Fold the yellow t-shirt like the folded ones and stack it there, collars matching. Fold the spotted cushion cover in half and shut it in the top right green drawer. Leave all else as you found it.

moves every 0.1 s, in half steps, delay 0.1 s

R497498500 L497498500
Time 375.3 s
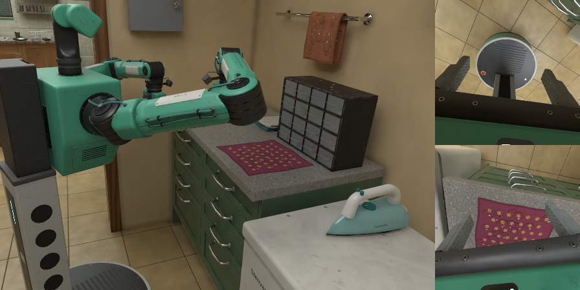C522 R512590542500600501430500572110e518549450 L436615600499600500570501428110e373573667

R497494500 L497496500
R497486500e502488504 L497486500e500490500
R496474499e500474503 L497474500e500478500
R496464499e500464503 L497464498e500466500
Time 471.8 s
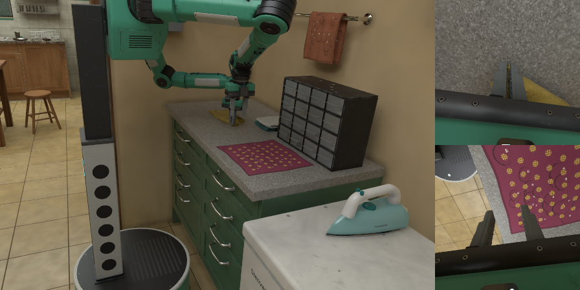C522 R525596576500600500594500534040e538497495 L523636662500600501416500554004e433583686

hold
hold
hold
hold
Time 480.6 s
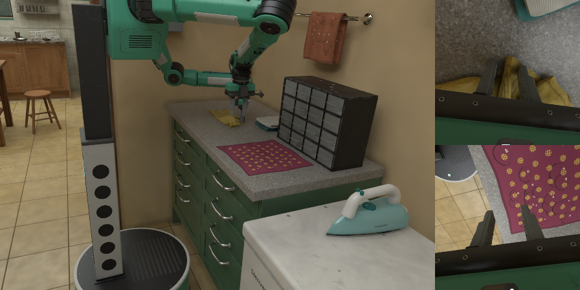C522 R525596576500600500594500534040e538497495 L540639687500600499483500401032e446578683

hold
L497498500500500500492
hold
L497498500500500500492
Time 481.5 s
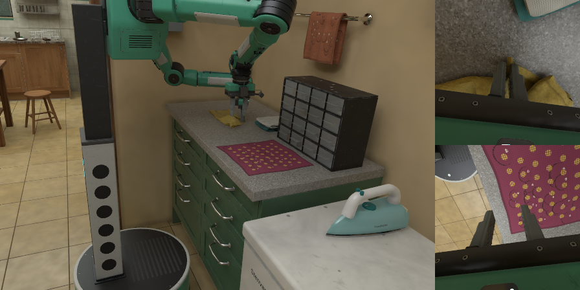C522 R525596576500600500594500534040e538497495 L539639687500600500483500401002e446577683

hold
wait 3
L505494496500510500500
L511488491500522500500
L515486489501526498500
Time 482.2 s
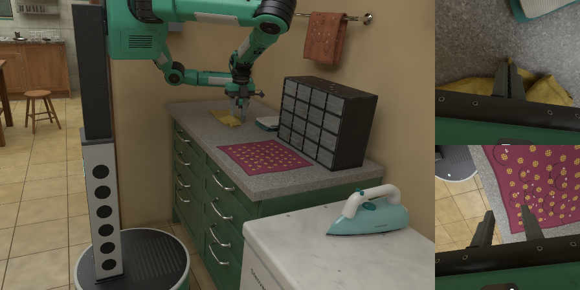C522 R525596576500600500594500534040e538497495 L541639686500600500478500402002e447577683

L515488489501526498500
L514488488500526500500
L513486489500524500500
L513486489500524500500
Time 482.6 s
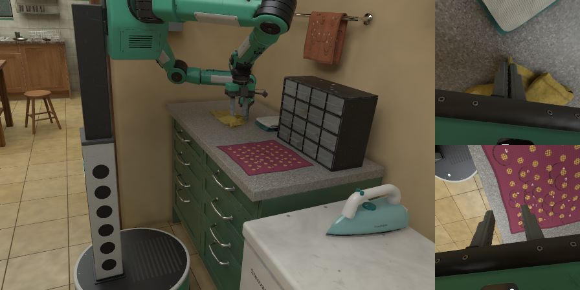C522 R525596576500600500594500534040e538497495 L544636684500600500459500409002e450575683

L513488489500526500500
L512488487500528497500
L508492486501528496500
L505492486504528495500
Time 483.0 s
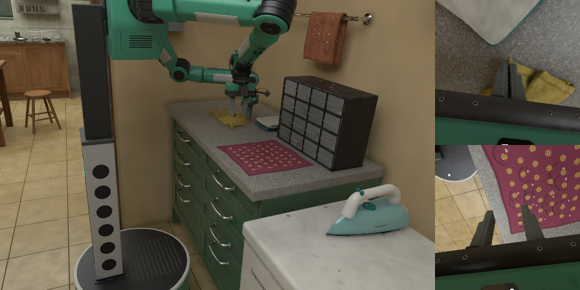C522 R525596576500600500594500534040e538497495 L547634681501600500442501418002e453573683

L505492486504528495500
L505492486502530497500
L505492486502530497500
L506492485502528497500
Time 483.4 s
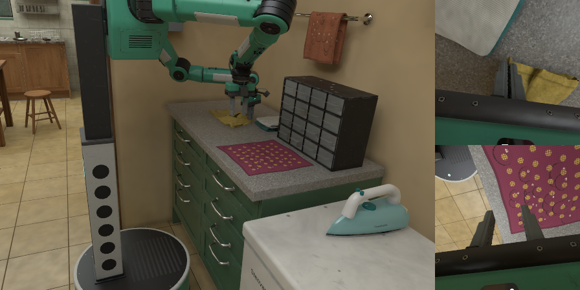C522 R525596576500600500594500534040e538497495 L549633678504600502426504433002e453572684

L505492486502526497500
L501494491501516496500
L498496499500506497500
hold
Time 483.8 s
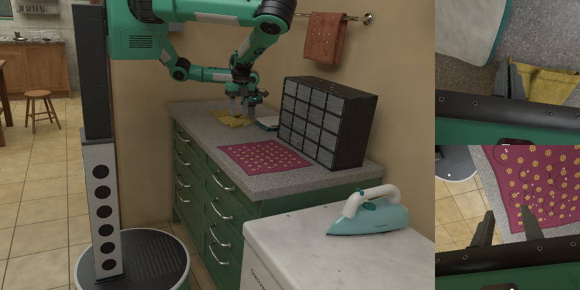C522 R525596576500600500594500534040e538497495 L550632675507600502417507445002e454572685

hold
L494498495505504494500
L490496490509510487500
L485496489509512484500
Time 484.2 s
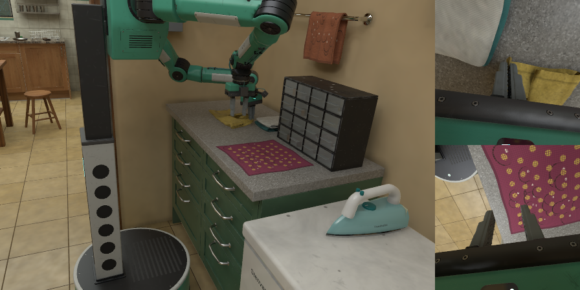C522 R526596576500600500594500534040e538497495 L550632675510599505416511447002e452572685

L487494491509512484500
L487496491509512484500
L489496492510510483500
L488496489510510483500
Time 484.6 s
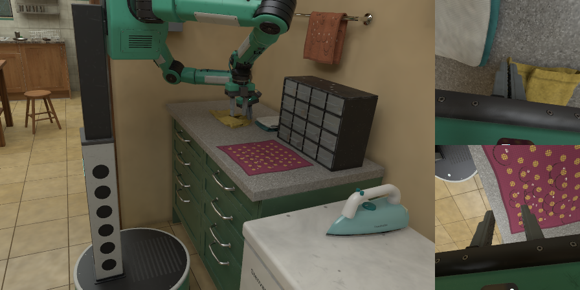C522 R525596576500600500594500534040e538497495 L548631672522597510413524456002e445576687

L488494489510510483500
L484500491510508483500
L483504493511506478500
L483508493510506475500
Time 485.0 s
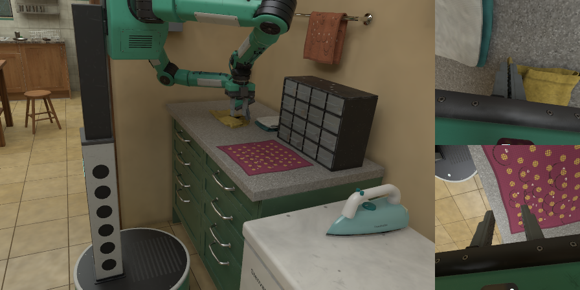C522 R525596576500600500594500534040e538497495 L545631670536592516415539464002e437580689

L481508491508506476500
L481506491508504476500
L483504490510504475500
L481506491510504475500
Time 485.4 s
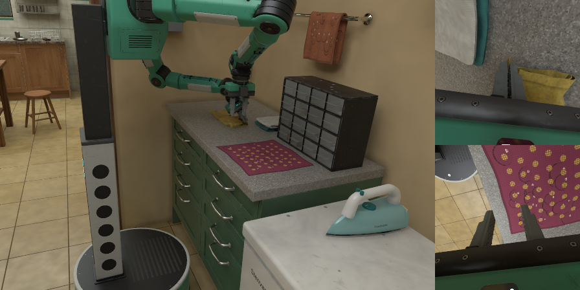C522 R525596576500600500594500534040e538497495 L542633668552583520423556470002e427583690

L481506491509504477500
L489504495505504486500
hold
hold
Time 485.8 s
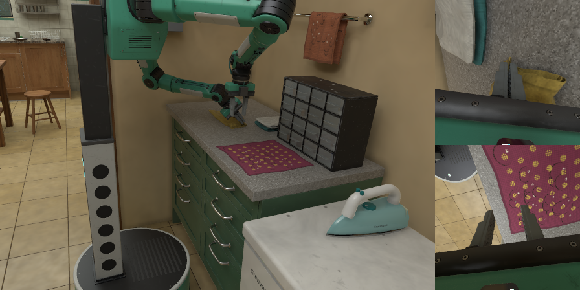C522 R525596576500600500594500534040e538497495 L539634666563574522430567476002e418586690

L497498500
hold
L496498499501500498510
L496496499501500498507
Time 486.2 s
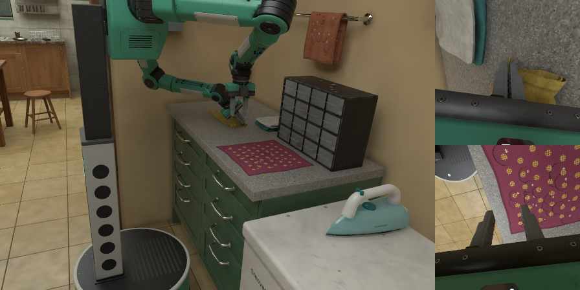C522 R525596576500600500594500534040e538497495 L539634666563575522430567476004e418586690

L496494499500500500503
L496494499
L493494500
L486494495499500502500
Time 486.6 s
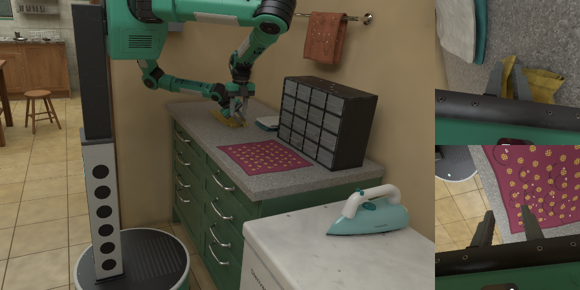C522 R525596576500600500594500534040e538497495 L539633666563574522430567476015e418586690

L480494493498500503500
L479492492496500505500
L479492492498500506500
L479492492498500506500
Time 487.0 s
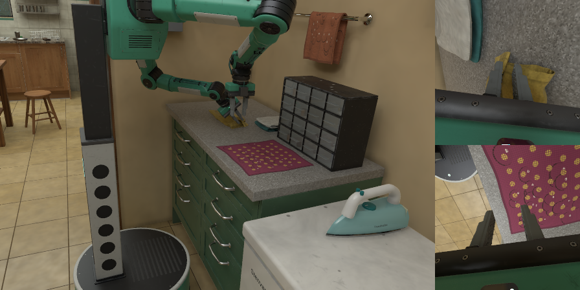C522 R525596576500600500594500534040e538497495 L535632664561577521428564475015e416586691

L480492493497498508505
L484484498493490512500
L488476503490482520505
L491472506488480523500
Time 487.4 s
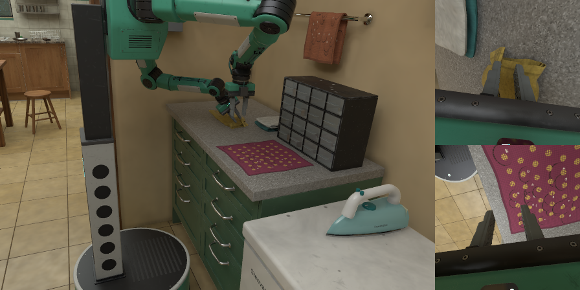C522 R525596576500600500594500534040e538497495 L531630664553582521424557469025e416586690

L491470506487480525505
L488470506487478525500
L488470506488476523500
L492478507488474516500
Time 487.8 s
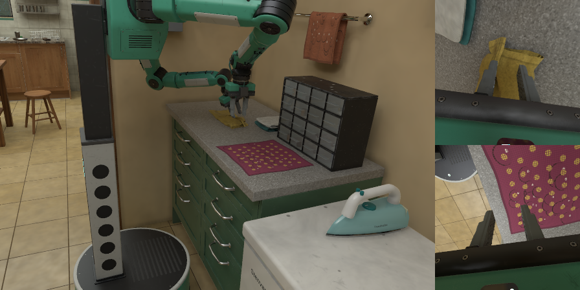C522 R525596576500600500594500534040e538497495 L530623665534592520422539452030e423585687

L496486509491470509500
L497490510492466504500
L497492510490466503504
L497492510490466503500
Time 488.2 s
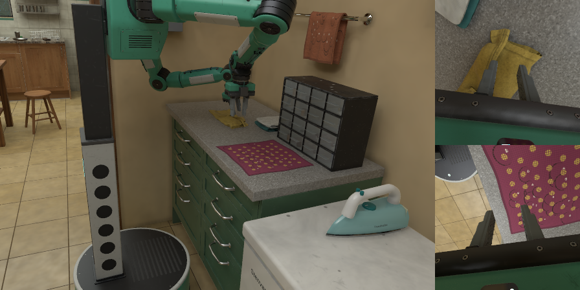C522 R525596576500600500594500534040e538497495 L529621667523595519433530432030e428585683

L496490512490466503500
L497490510490466503500
L496492509490466503500
L496490509490466503500
